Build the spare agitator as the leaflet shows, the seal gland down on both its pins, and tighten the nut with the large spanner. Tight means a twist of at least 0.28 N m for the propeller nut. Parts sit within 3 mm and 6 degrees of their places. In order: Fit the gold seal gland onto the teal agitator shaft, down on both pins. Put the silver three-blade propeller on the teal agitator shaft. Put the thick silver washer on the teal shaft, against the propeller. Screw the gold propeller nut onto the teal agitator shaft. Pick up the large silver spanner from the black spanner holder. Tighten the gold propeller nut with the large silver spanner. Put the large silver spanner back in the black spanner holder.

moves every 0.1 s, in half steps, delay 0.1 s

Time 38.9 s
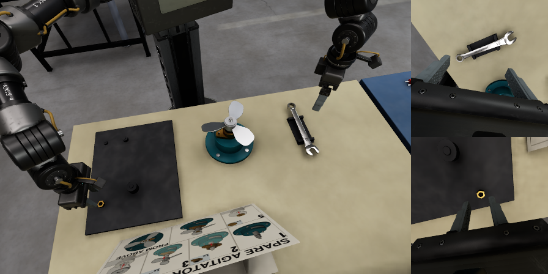C559 R406672302500600500513500401036e381577352 L581643373500600500457500410110e586544430

hold
hold
hold
R502516499
R502532499
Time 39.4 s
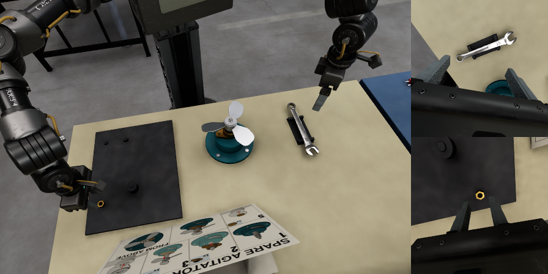C559 R406673302500600500513500401036e382578352 L581643373500600500457500410110e586544430

R500544500
R500542500
R500536500
R500526500
R500514500
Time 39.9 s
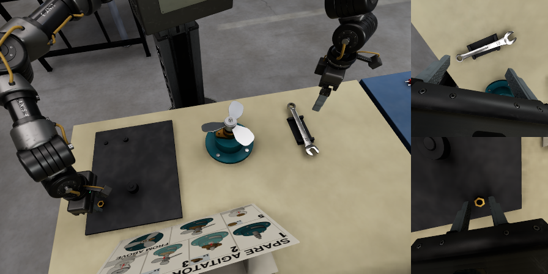C559 R406683301500600500513500401036e384584351 L581643373500600500457500410110e586544430

R500506500
hold
R500500500500502500479
hold
hold
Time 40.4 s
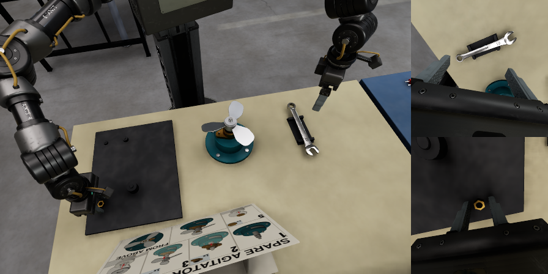C559 R406684301500600500512500401036e384584351 L581643373500600500457500410110e586544430

hold
hold
hold
R499500503500500500496
hold
R500500500
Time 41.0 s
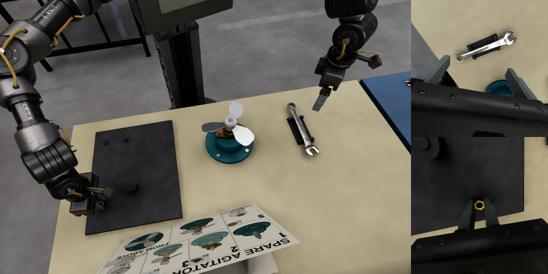C559 R406684302500600500512500401018e384584351 L581643373500600500457500410110e586544430

hold
hold
hold
R500472500
R502444503500498500500
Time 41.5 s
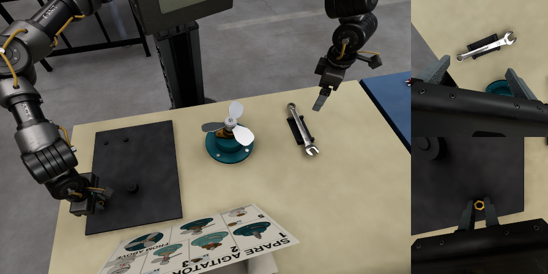C559 R406683301500600500512500401018e384583351 L581643373500600500457500410110e586544430

R517418510500492500500
R536412521500484500500
R563424534500476500500
R584446547501472502500
R597462552501470502500
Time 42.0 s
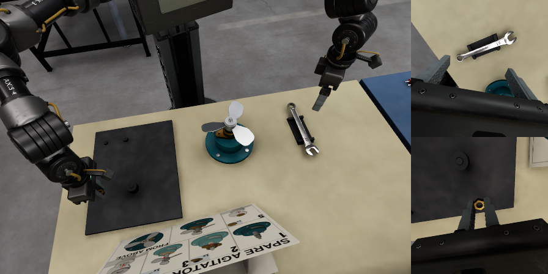C559 R417665307500600499526499403018e382572352 L581643373500600500457500410110e586544430

R600468553502470499500
R601470554502470499500e545470491
R599470555502470499500
R599470555500470500500
R599470555500470500500
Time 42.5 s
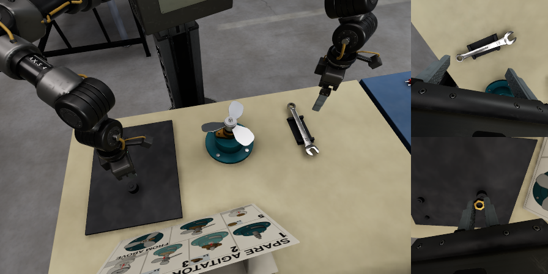C559 R439658319500600500548500412018e390566350 L581643373500600500457500410110e586544430

R601470554500470500500
R599470555502470499500
R599470555502470499500
R599470555500470500500
R601470554500470500500
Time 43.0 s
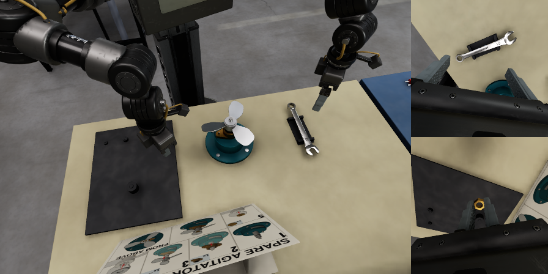C559 R463651333500600500568500427018e406561349 L581643373500600500457500410110e586544430

R601472554500470500500e591462512
R601474554502470499500e597456520 L500500500
R599480555500470500500e596466523
R600488557500470500500e594484523
R602494556502470499500
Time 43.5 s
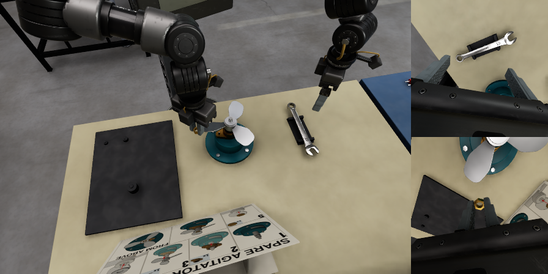C559 R491644347499600499586500449018e434553353 L581643373500600500457500410110e586544430

R600500553502470499500
R594504552500472500500
R572516540499480498500
R548524527
R521520512
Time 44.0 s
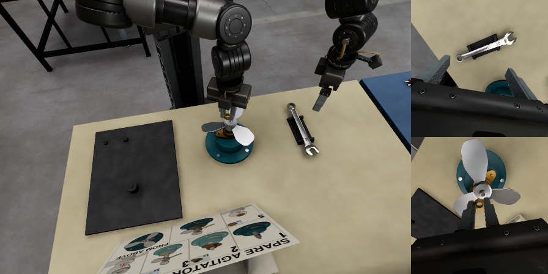C559 R511647358500600500594500466018e453555359 L582643373500600500457500410110e586544430

R507508503500498500500
hold
R500498500500500500500
hold
hold
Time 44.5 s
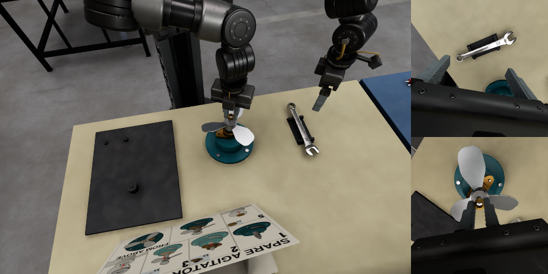C559 R511648359500600500594500467018e454556359 L581643373500600500457500410110e586544430

R498502501
R497506499
R500508500
R500510500
R501510502
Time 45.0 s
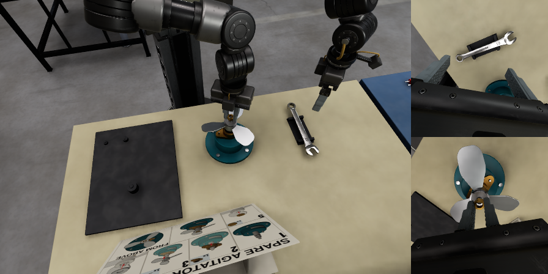C559 R511649359500600500594500467018e454556359 L581643373500600500457500410110e586544430

R500510500
R500506500
hold
hold
R500504500500544500500
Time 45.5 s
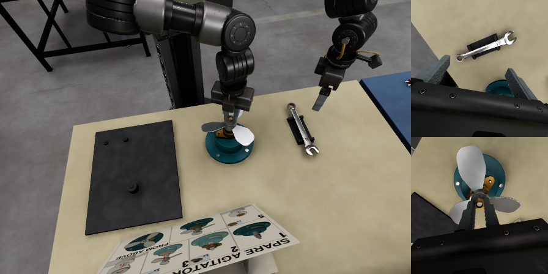C559 R511650359500600500594500467018e455557359 L581643373500600500457500410110e586544430

R500504500500590500500
R500504500500616500500e494520492
R500504500500620500500e498508497
R500504500500622500500e499504498
R500504500500622500500e500500500
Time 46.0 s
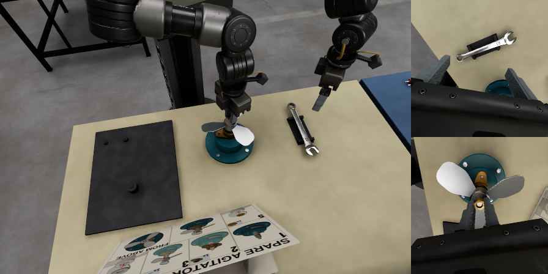C559 R511650359500600500535500406018e454560358 L581643373500600500457500410110e586544430

R500504500500622500500e500502500
R500504500500620500500e500500500
R500504500500620500500e499504498
R500504500500620500500e500500500
R500504500500622500500
